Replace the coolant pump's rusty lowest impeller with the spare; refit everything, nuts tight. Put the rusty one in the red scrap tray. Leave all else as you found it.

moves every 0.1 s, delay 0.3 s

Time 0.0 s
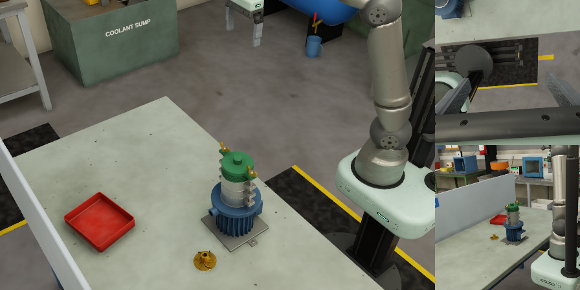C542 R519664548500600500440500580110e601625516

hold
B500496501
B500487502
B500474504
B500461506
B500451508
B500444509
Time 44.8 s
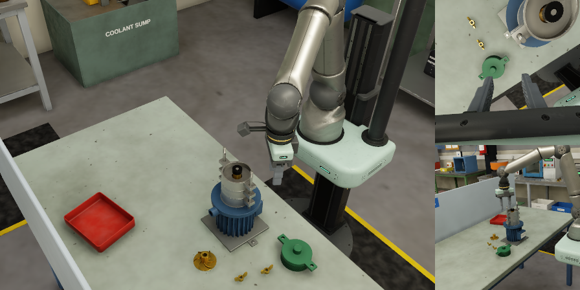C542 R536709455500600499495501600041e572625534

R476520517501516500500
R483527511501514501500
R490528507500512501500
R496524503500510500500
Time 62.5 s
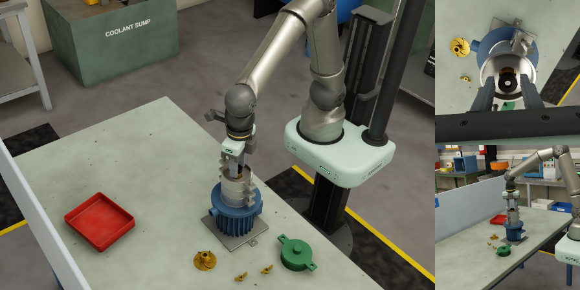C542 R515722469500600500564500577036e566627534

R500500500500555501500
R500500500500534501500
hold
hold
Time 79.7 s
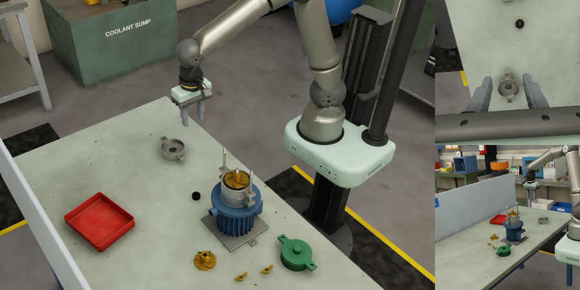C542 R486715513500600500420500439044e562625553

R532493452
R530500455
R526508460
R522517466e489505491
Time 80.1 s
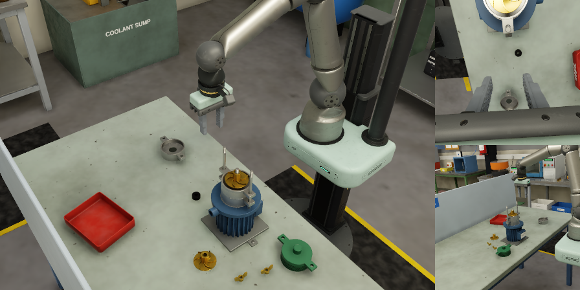C542 R499707493500600501420500439044e566624549

R518524473e486506492
R512529481
R508530488
R504527494
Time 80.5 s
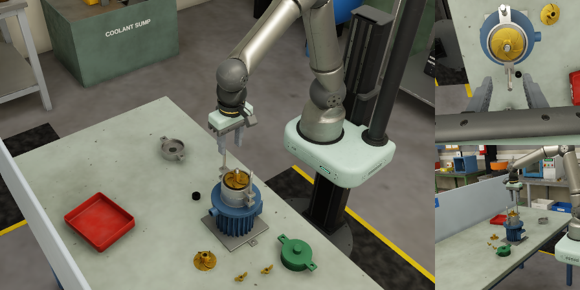C542 R512712474500600501420501439044e562626543

R502521498
R500514499
R500508500
hold
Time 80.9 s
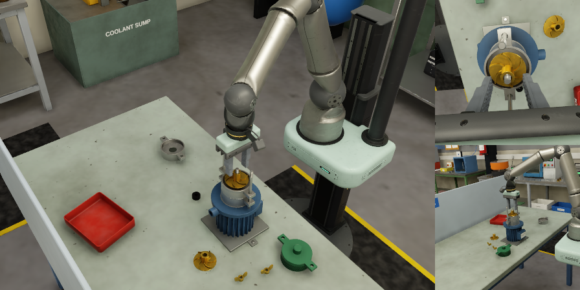C542 R515724470500600501420501439044e557629540

hold
hold
R500500500500500500460
R500500500500500500460
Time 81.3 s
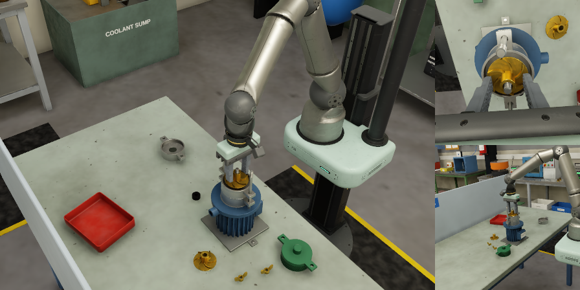C542 R515727470500600500420501439044e556629540

R500500500500500500470
hold
R500496500
R500489500
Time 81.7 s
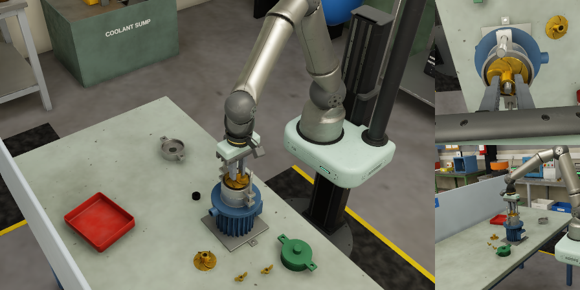C542 R515727470500600500420500439020e556629540

R500478500
R500468500
R498461500
R496460501
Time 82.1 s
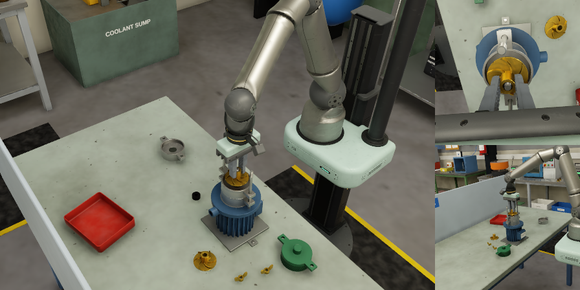C542 R515722469500600500420500439020e558628541

R490464502
R480471504
R468483505
R458496507
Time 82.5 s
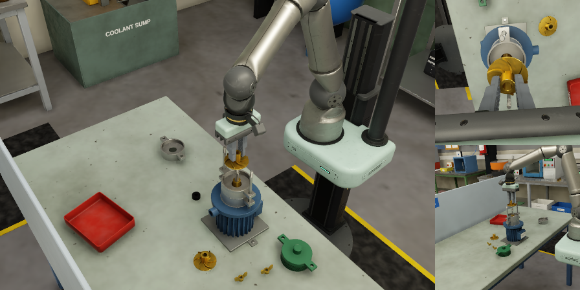C542 R513705470500600500420500439020e562626543

R453511508
R451525509
R454537508
R459546507
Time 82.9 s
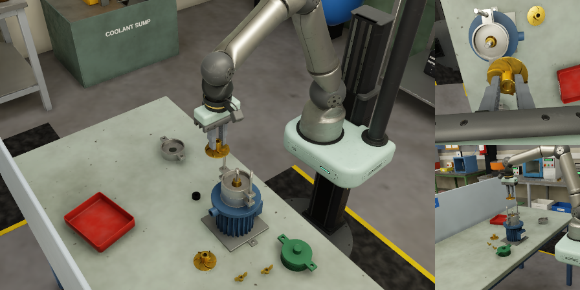C542 R499702472501600500420501439020e556629542

R466552506
R472557505e468522497
R478560503e470523497
R484562502
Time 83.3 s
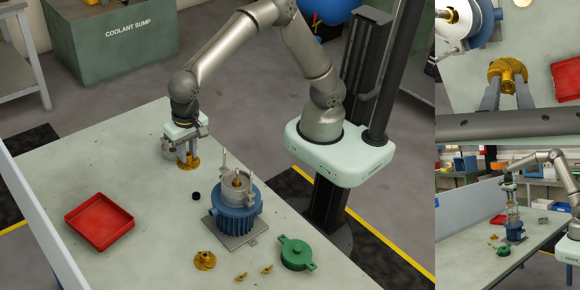C542 R480719476501600501420501439020e541637540

R490560501
R494556501
R496549501
R498542500
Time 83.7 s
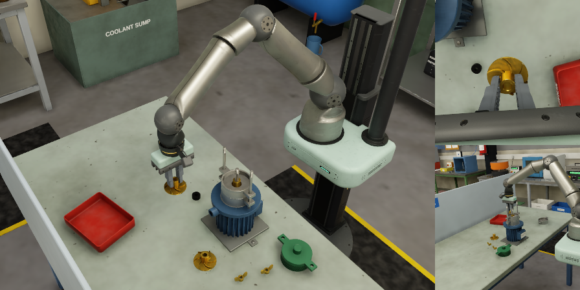C542 R470749477501600501420501440020e525650536

R500535500
R501528500
R501520500
R500514500
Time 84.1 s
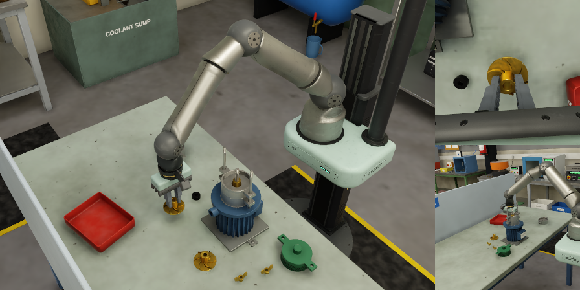C542 R469767477501600500420501439020e519657534

R500508500
hold
hold
R500500500500500500518
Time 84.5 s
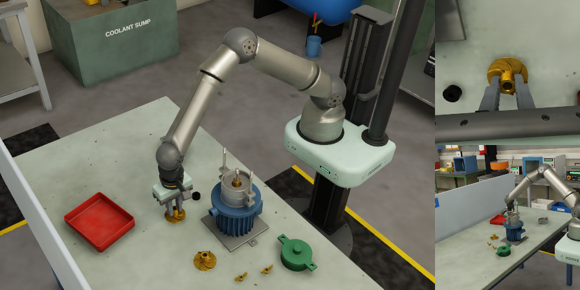C542 R469775477500600500420501440021e516662531

hold
hold
hold
R500499500
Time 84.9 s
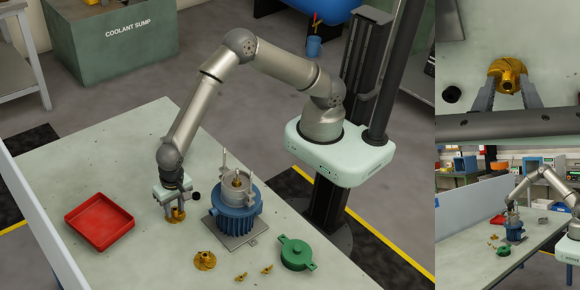C542 R469775477500600500420501440038e516662531

R500493500
R500486500
R500477500
R500468500
R500458500
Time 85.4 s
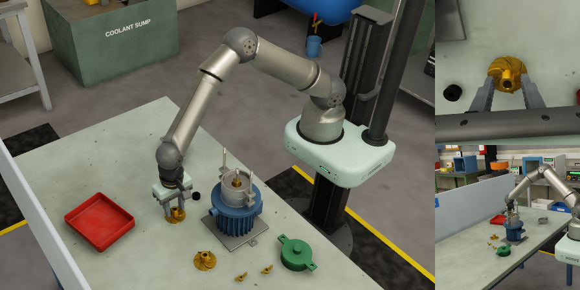C542 R469773477500600500420500440038e517661532

R501450500500500500540
R503444500500500500540
R505441499500500500540
R508440498500500500527
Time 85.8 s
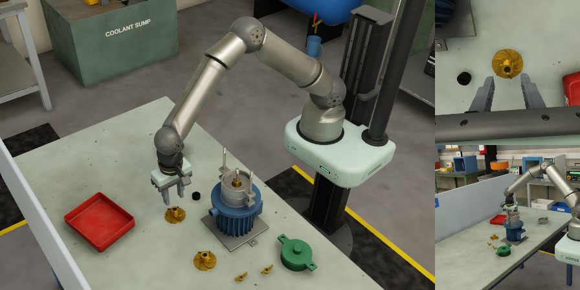C542 R469758477500600500420500440039e521655534

R511441498
R515443497
R520448497
R526455496
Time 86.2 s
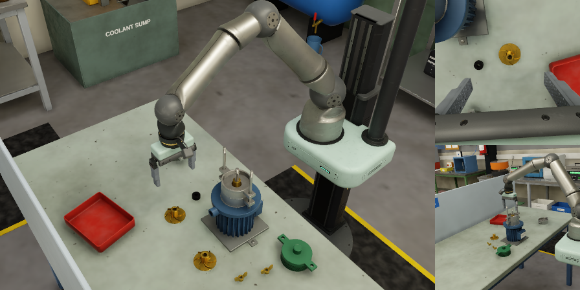C542 R472732477500600500420500439106e530644538

R530462495
R535472493
R539482493
R543495492
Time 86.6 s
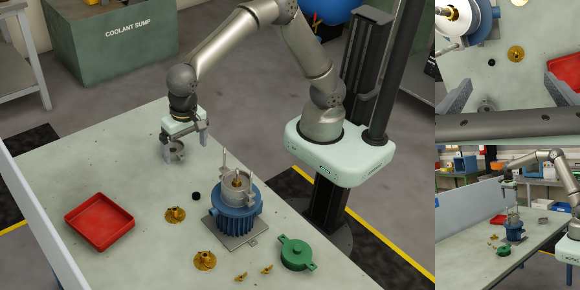C542 R483708475500600500420500440106e544634540

R544506492
R542520492e518493504
R538530494
R527538496
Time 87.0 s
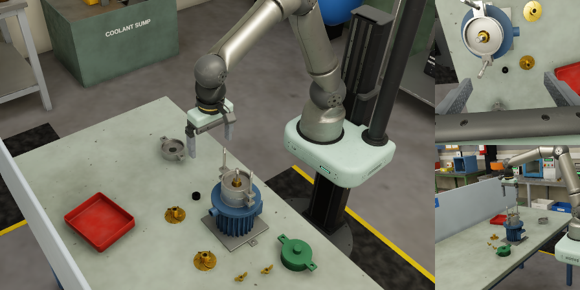C542 R502705472500600500420500439106e556628542

R518541496
R508539498
R502534500
R500528501
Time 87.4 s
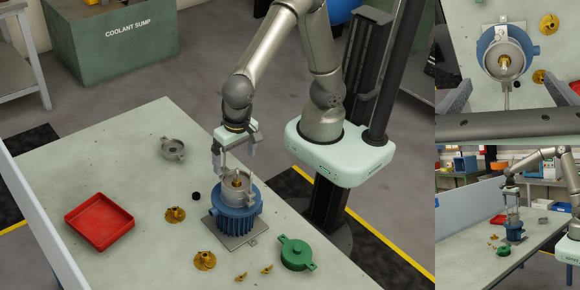C542 R514718470500600500420500440106e559627542

R500522500
R500515499
R500510500
R500505500
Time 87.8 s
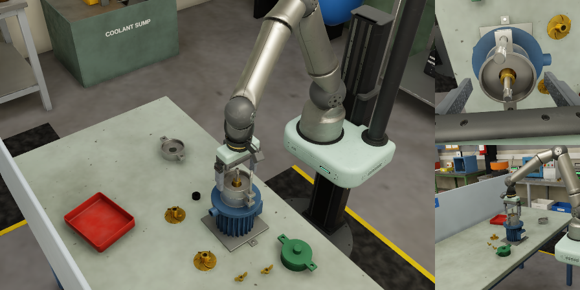C542 R515732470500600500420500440106e554630539

hold
hold
R500500500500500500460
R500500500500500500460
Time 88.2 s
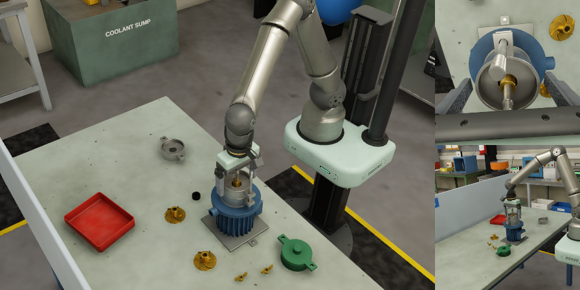C542 R515736469500600500420500439106e552631538

R500500500500500500460
R500500500500500500490
R500499500500500500490
R500493500500500500490
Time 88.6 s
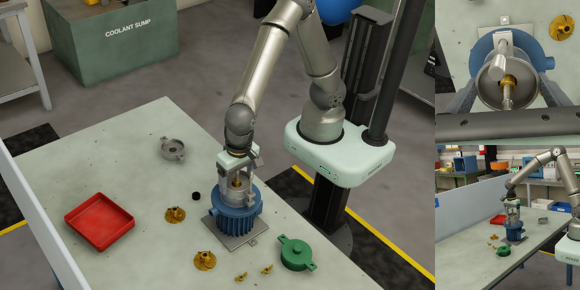C542 R515736469500600500420500439086e552631538

R500484500
R500471500
R499461500
R500454500
R500451500
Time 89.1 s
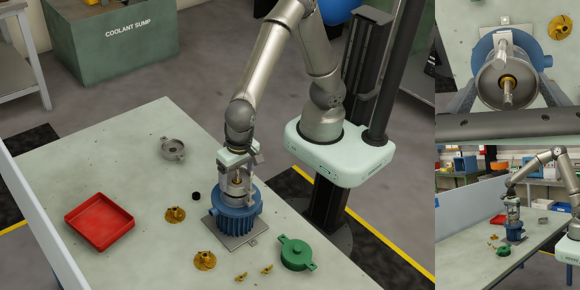C542 R515731469500600500420500439086e554630539

R499454501
R496460503
R488468509
R479476516
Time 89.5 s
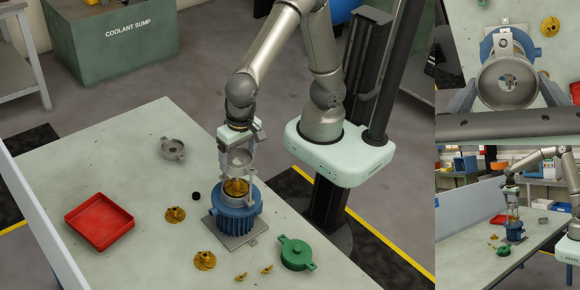C542 R515712470500600500420500439086e561627542

R467487524
R459497529
R453509534
R452519536
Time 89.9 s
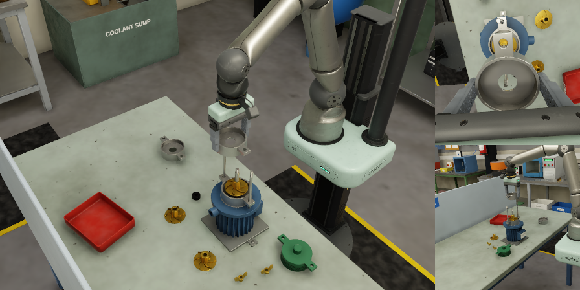C542 R508699475500600500420500439086e564626544

R454527535e472510510
R456534532
R460541529
R464546526
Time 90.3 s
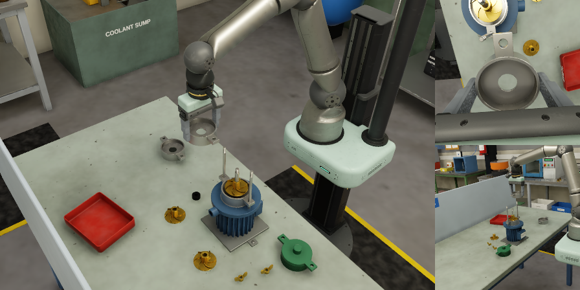C542 R485707491500600500420500439086e553629548

R469550523
R473554520
R478557516
R483559513
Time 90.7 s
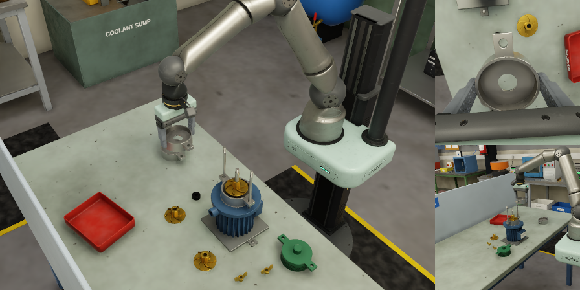C542 R471724502500600500420500439086e542634550

R488557508
R492552505
R496545503
R498539501
